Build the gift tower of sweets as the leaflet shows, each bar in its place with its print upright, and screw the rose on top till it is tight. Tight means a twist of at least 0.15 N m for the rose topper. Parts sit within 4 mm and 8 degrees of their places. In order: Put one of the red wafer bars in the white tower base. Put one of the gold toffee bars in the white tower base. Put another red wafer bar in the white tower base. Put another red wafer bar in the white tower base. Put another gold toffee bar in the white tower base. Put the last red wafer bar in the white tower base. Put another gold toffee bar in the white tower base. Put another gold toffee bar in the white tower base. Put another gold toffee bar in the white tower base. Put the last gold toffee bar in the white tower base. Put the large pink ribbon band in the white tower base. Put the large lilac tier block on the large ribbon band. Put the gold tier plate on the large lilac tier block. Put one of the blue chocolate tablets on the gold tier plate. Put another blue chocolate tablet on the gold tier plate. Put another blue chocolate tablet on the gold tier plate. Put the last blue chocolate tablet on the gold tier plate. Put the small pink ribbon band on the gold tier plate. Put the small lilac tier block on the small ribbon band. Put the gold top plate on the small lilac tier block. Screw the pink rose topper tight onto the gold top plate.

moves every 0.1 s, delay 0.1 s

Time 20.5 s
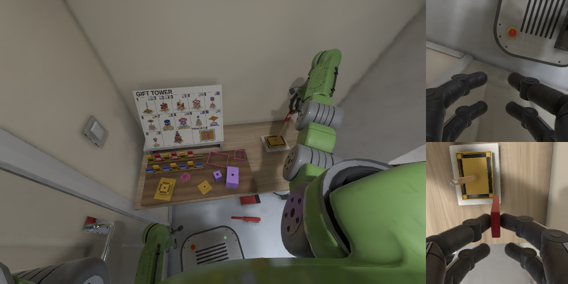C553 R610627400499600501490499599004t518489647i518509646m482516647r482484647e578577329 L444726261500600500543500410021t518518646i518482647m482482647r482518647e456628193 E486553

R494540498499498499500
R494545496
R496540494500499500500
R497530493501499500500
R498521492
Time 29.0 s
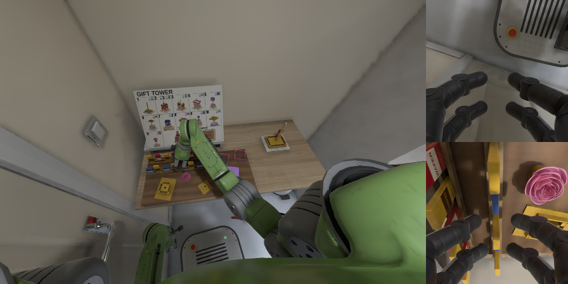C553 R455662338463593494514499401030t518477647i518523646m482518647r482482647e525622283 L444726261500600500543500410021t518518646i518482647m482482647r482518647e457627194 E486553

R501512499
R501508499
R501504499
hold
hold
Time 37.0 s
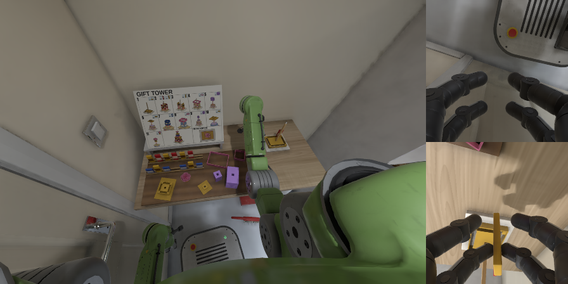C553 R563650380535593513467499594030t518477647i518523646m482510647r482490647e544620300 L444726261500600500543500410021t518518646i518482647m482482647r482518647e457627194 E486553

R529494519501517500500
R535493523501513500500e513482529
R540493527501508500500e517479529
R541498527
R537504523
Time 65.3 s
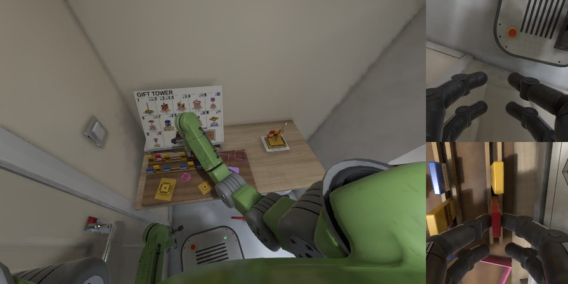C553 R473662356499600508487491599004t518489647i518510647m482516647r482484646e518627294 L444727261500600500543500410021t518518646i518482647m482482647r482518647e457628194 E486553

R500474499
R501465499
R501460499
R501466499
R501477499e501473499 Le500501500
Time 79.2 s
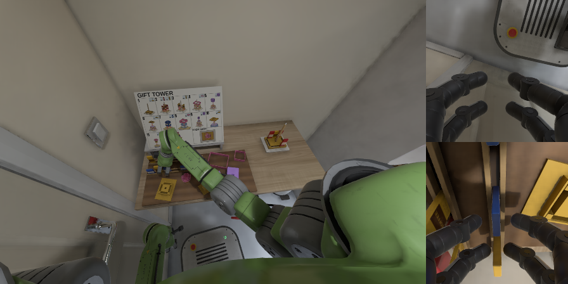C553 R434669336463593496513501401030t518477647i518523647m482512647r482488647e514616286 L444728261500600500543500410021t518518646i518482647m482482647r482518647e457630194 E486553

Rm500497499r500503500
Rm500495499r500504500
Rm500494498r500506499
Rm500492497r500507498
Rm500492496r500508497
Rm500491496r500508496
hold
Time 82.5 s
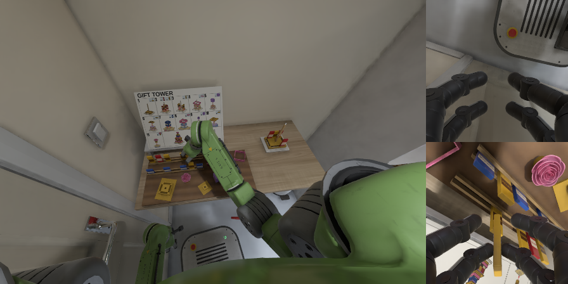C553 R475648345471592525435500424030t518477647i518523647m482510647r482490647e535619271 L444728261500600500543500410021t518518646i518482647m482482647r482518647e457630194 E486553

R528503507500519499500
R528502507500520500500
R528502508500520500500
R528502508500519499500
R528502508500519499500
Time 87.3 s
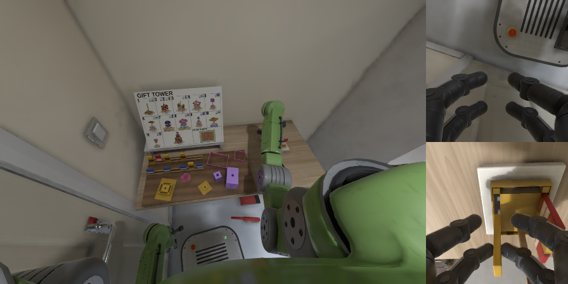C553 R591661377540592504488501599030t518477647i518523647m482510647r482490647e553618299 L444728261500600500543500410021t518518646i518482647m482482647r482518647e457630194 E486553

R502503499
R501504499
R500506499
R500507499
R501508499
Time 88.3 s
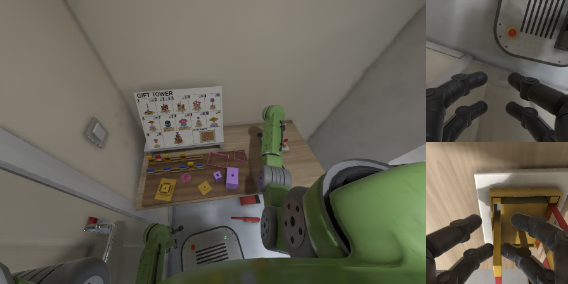C553 R592668377538592504487501599030t518477647i518523647m482510647r482490647e553620299 L444728261500600500543500410021t518518646i518482647m482482647r482518647e456630194 E486553

hold
hold
Rt500507500i500494500m500506500r500494500
Rm500508500r500492500
Rm500507499r500493499
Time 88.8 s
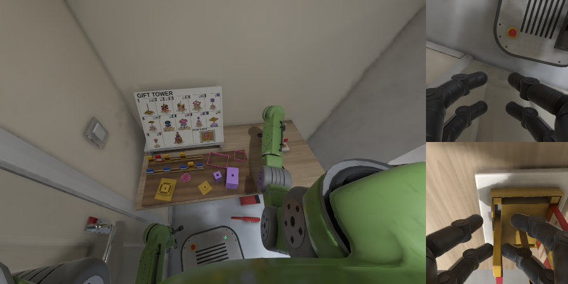C553 R592668377538592505487501599024t518480647i518520647m482512647r482488647e554620299 L444728261500600500543500410021t518518646i518482647m482482647r482518647e456630194 E486553

Ri500497500m500506500r500495500
Rm500501500r500499500
Rm500499501r500501501
Rr500502500
hold
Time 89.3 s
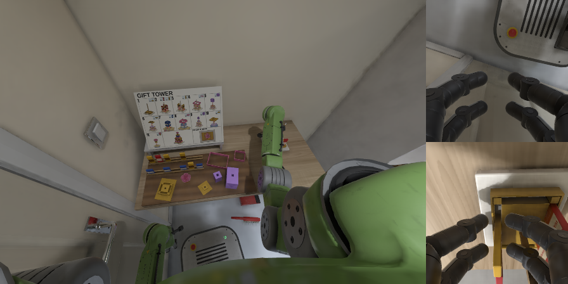C553 R592668377538592505487501599016t518484647i518516647m482517647r482483647e554620299 L444728261500600500543500410021t518518646i518482647m482482647r482518647e457630194 E486553

Rm500499500
hold
hold
hold
hold
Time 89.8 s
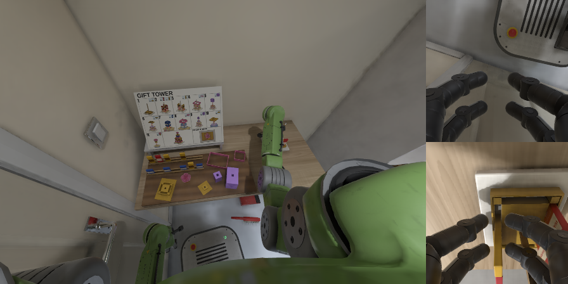C553 R592668377538592505487501599016t518484647i518516647m482516647r482484647e553620299 L444728261500600500543500410021t518518646i518482647m482482647r482518647e456630194 E486553

hold
R499485499
R497472499
R482472496500495501500
R466480492499488501500e488494487 Le500501500
R453487490499482502500e485497480 Le500502500
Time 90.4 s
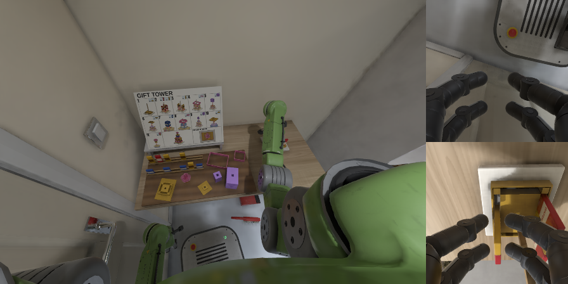C553 R587659376537593507481500598016t518484647i518516647m482516647r482484647e551617296 L444728261500600500543500410021t518518646i518482647m482482647r482518647e456630193 E486553

R446492489498478503500
R442495488497474503500
R443495489497471503500
R443495489497469503500
R443496489496467503500
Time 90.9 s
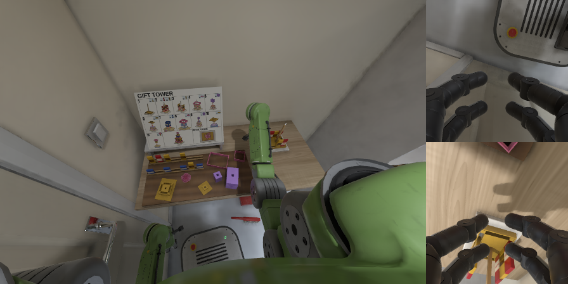C553 R558655371527595518439502579016t518484647i518516647m482516647r482484647e543619285 L444729261500600500543500410021t518518646i518482647m482482647r482518647e457630194 E486553

R442497489496465503500
R443497490495464503500
R443496490495463502500
R444497490495462501500
R445498491495463501500
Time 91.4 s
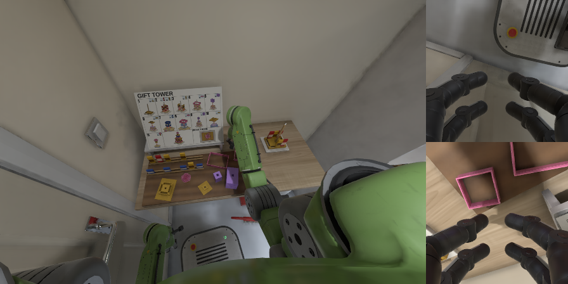C553 R526653365510597523403504525016t518484647i518516647m482516647r482484647e538617281 L444728261500600500543500410021t518518646i518482647m482482647r482518647e457630194 E486553

R446497492495463500500
R446497491495463499500
R446498491495463499500
R445498491496463499500
R445498492497463498500
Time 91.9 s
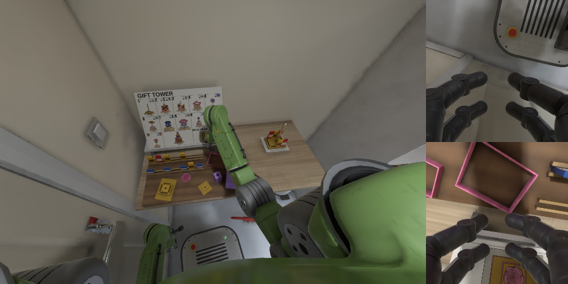C553 R497652360498599516410506457016t518484647i518516647m482516647r482484647e530612285 L444728261500600500543500410021t518518646i518482647m482482647r482518647e457630194 E486553

R443498492497463497500
R442499491497464497500
R442499491498465497500
R442499491499466497500
R442499491500468497500
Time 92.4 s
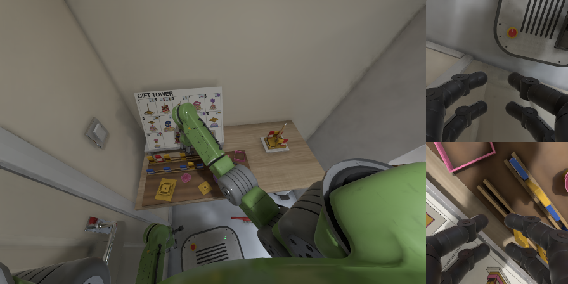C553 R469652356497600509452506413016t518484647i518516647m482516647r482484647e518606292 L444729261500600500543500410021t518518646i518482647m482482647r482518647e457630194 E486553

R442499492500471498500
R444499492500474498500
R448499493501478499500
R457499494501484500500
R469499495501489500500
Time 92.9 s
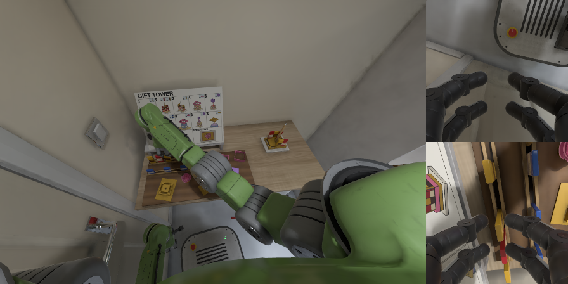C553 R438652352500600507502507400016t518484647i518516647m482516647r482484647e498596298 L444729261500600500543500410021t518518646i518482647m482482647r482518647e457630193 E486553

R484504498501494501500
R496509499501498501500
R501507500
hold
hold
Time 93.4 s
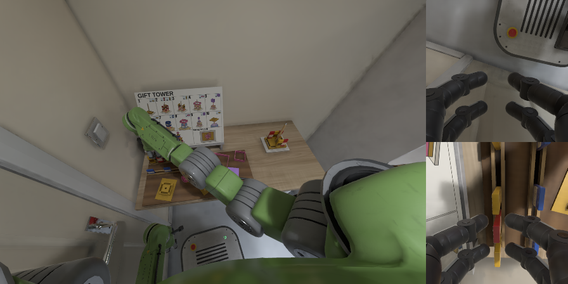C553 R429655351499600507513507401016t518484647i518516647m482516647r482484647e491594299 L444729261500600500543500410021t518518646i518482647m482482647r482518647e457630193 E486553

hold
hold
hold
R503500499
R503500500
hold
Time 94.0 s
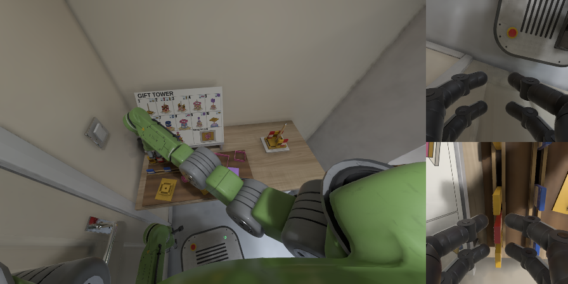C553 R430655351499600508513508401016t518484647i518516647m482516647r482484647e492594299 L444729261500600500543500410021t518518646i518482647m482482647r482518647e457630194 E486553

hold
hold
R502507499
R502516499
R502519499
R501516499
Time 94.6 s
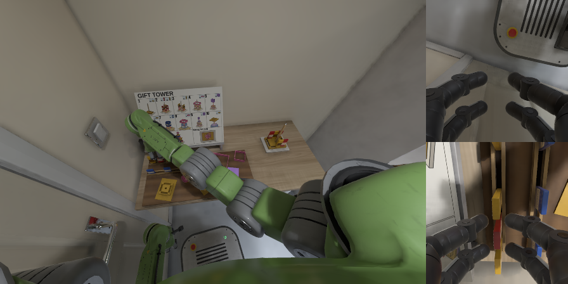C553 R430660351499600507513507401016t518484647i518516647m482516647r482484647e492596299 L444729261500600500543500410021t518518646i518482647m482482647r482518647e457630194 E486553

R501512499
R501508499
R501504499
hold
hold
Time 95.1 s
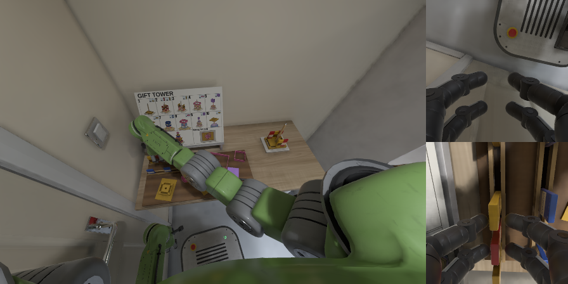C553 R430665351499600507513507401016t518484647i518516647m482516647r482484647e492598299 L444729261500600500543500410021t518518646i518482647m482482647r482518647e457630193 E486553

hold
Rm500493500r500507500
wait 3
Rm500496499r500503500
Rm500495498r500505499
Rm500493497r500506498
Rm500493496r500508497
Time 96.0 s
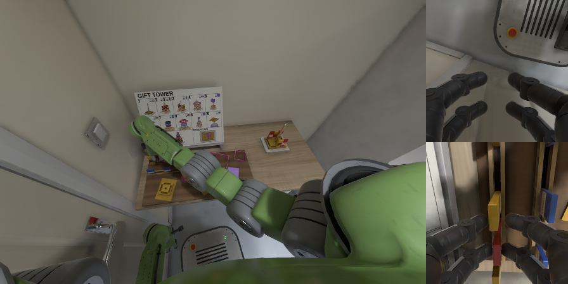C553 R430665351499600508513508401016t518484647i518516647m482511647r482489647e492598299 L444729261500600500543500410021t518518646i518482647m482482647r482518647e457630193 E486553

Rm500492495r500508496
Rr500509496
hold
hold
R501494499
R501489499
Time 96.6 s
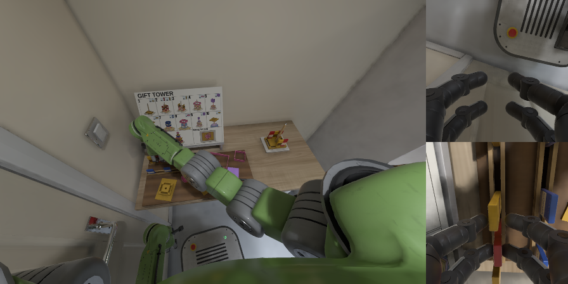C553 R430664351499600508513508401016t518484647i518516647m482511646r482490646e492598299 L444729261500600500543500410021t518518646i518482647m482482647r482518647e457630193 E486553

R501481499
R501474499
R501465500
R501460499
R501465500
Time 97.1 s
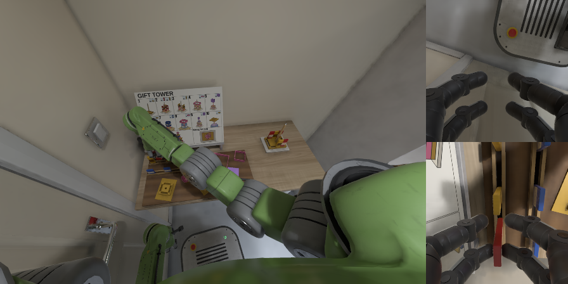C553 R430649351499600508513508401016t518484647i518516647m482511646r482490646e492592299 L444729261500600500543500410021t518518646i518482647m482482647r482518647e457630193 E486553

R501476499
R502488499
hold
hold
hold
R515496500500507500500
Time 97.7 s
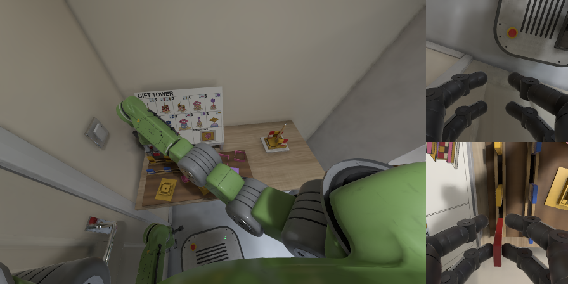C553 R430643351499600508513508401016t518484647i518516647m482511646r482490646e491589299 L444729261500600500543500410021t518518646i518482647m482482647r482518647e457630193 E486553

R531493500500514500500
R539493501500518500500
R541494503500519500500
R541495503500520500500
R540495504499520499500
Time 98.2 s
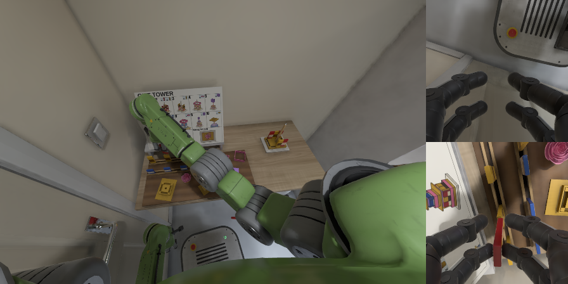C553 R446640352500600508485508401016t518484647i518516647m482511646r482490646e503595296 L444728261500600500543500410021t518518646i518482647m482482647r482518647e457630194 E486553

R538495505499520499500
R536496505500520499500
R536497504500520499500
R536496504499519499500
R536496505499519500500
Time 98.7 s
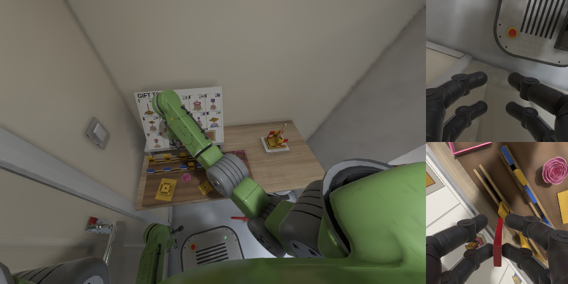C553 R466638355503600507451508413016t518484647i518516647m482511646r482490646e514597294 L444729261500600500543500410021t518518646i518482647m482482647r482518647e457630194 E486553

R535497506500520500500
R534498506500520499500
R533498506500520499500
R532498506500519499500
R532498506500519499500
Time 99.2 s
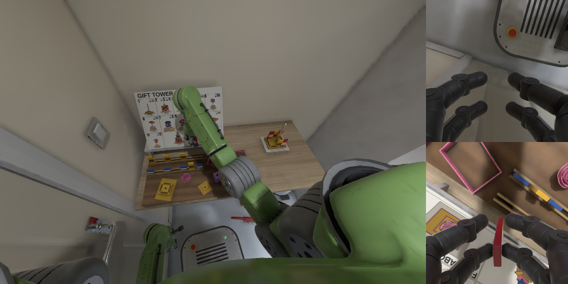C553 R484637358505600506423507437016t518484647i518516647m482511646r482490646e522599294 L444729261500600500543500410021t518518646i518482647m482482647r482518647e457630194 E486553

R532498506500520500500
R531498506500520500500
R531500506499519499500
R531500507500519499500
R531499507500519500500
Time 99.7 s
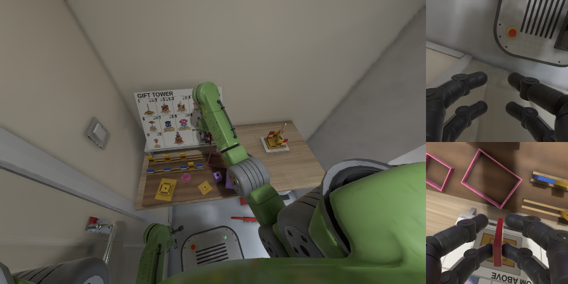C553 R501637362507600503405508468016t518484647i518516647m482511646r482490646e528599295 L444729261500600500543500410021t518518646i518482647m482482647r482518647e457630194 E486553

R531499507500519500500
R530500506500519500500
R531501506500519499500
R531501506500519499500
R531501506500519499500
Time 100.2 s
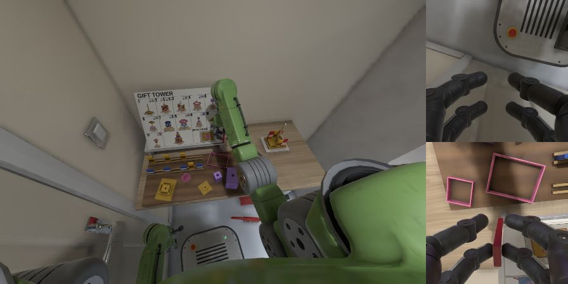C553 R517637366508600500400508504016t518484647i518516647m482511646r482490646e534600297 L444728261500600500543500410021t518518646i518482647m482482647r482518647e457630194 E486553

R530502506501519500500
R531502506501519500500
R531501506500520499500
R531502506500520499500
R532503505501519500500
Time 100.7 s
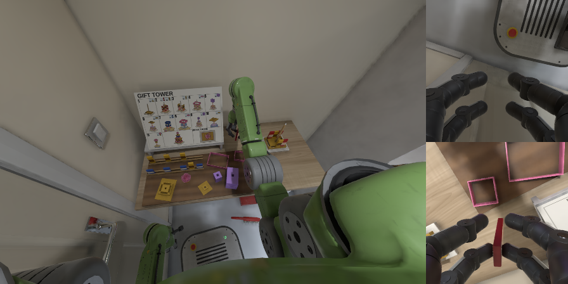C553 R534638370508600497409508540016t518484647i518516647m482511646r482490646e540601300 L444728261500600500543500410021t518518646i518482647m482482647r482518647e457630194 E486553

R532503505501519500500
R533504504500519499500
R533504504500519499500
R533504504501519500500
R533505503501519500500
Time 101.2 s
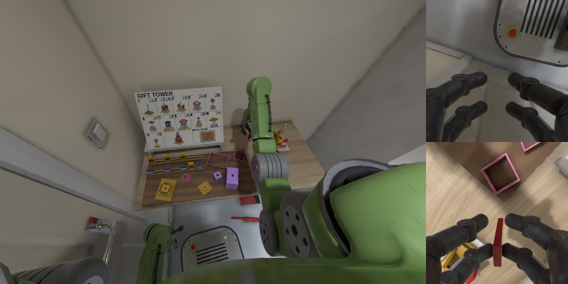C553 R551641373507600495429508570016t518484647i518516647m482511646r482490646e547603304 L444728261500600500543500410021t518518646i518482647m482482647r482518647e457630193 E486553

R535507502500519499500
R535507502500519499500
R536508500501519500500
R536508499501519500500
R537510497500519499500
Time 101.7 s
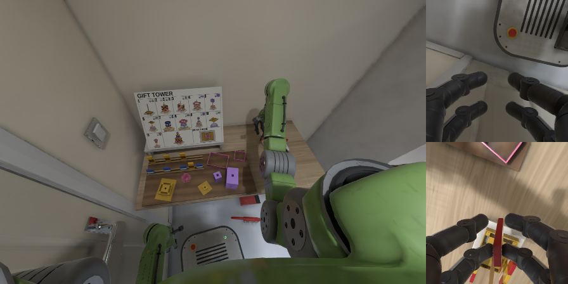C553 R569644375505600493455508589016t518484647i518516647m482511646r482490646e554606306 L444728261500600500543500410021t518518646i518482647m482482647r482518647e457630193 E486553

R537512497500519499500
R530516498501516499500
R521518500501513499500
R510517503
R502513504
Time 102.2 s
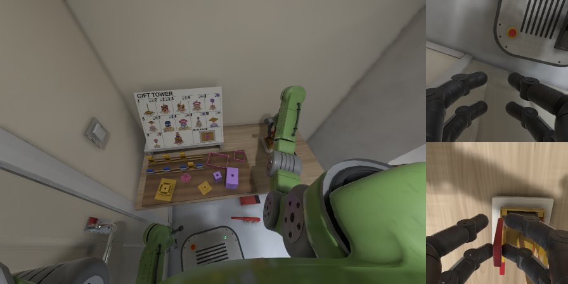C553 R586654375503600492487508599016t518484647i518516647m482511646r482490646e562614310 L444728261500600500543500410021t518518646i518482647m482482647r482518647e456630193 E486553

R499507502
R499502499501500500500
hold
Re499480496 Le500496502
R499499499
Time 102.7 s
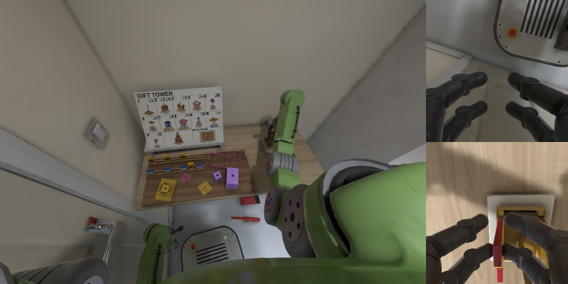C553 R586657376503600493487508599016t518484647i518516647m482511646r482490646e562615310 L444728261500600500543500410021t518518646i518482647m482482647r482518647e457630193 E486553

Re499479497
Re499479497
hold
hold
R499498498
R498498498
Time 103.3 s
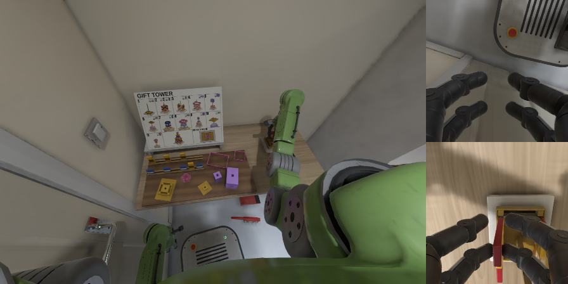C553 R586656376503600493487508599016t518484647i518516647m482511646r482490646e562615310 L444728261500600500543500410021t518518646i518482647m482482647r482518647e456629194 E486553

hold
hold
hold
R501503499499501500500
R502507499
R503506499
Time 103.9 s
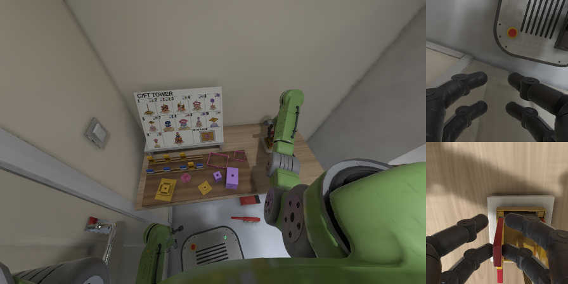C553 R586658376502600492488509599016t518484647i518516647m482511646r482490646e562616310 L444728261500600500543500410021t518518646i518482647m482482647r482518647e456629194 E486553

R504501500e501497500 Le500501500
R503499499
hold
R498502499
R497505499
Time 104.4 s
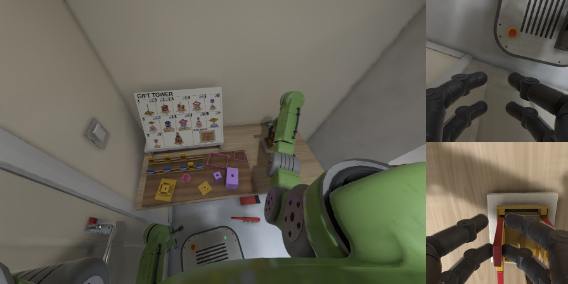C553 R588659376502600492488509599016t518484647i518516647m482511646r482490646e563615310 L444729261500600500543500410021t518518646i518482647m482482647r482518647e456630194 E486553

R498507499
R499508499
R500507499
R500506498
R499503498
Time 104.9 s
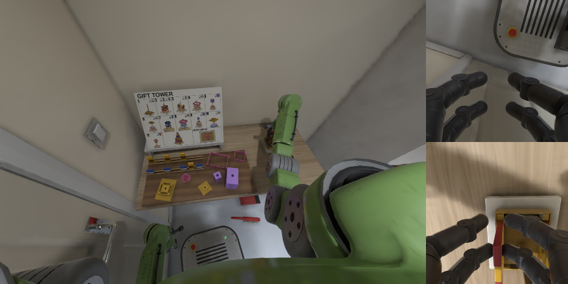C553 R587664376502600492488509599016t518484647i518516647m482511646r482490646e562618309 L444729261500600500543500410021t518518646i518482647m482482647r482518647e456630194 E486553

hold
hold
hold
Rm500508500r500492499
Rm500508499r500493499
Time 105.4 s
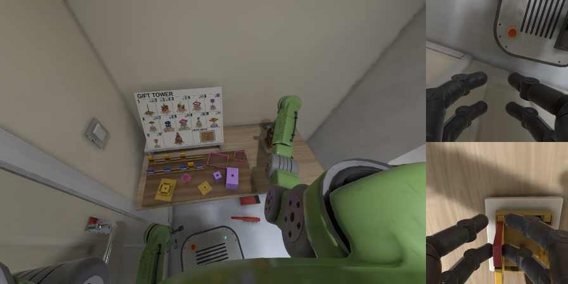C553 R587664376503600492488508599016t518484647i518516647m482511646r482490646e562618309 L444729261500600500543500410021t518518646i518482647m482482647r482518647e456630194 E486553

Rr500493499
R500499499m500504500r500495500
Rm500500501r500498501
Rm500498502r500500501
Rr500501501
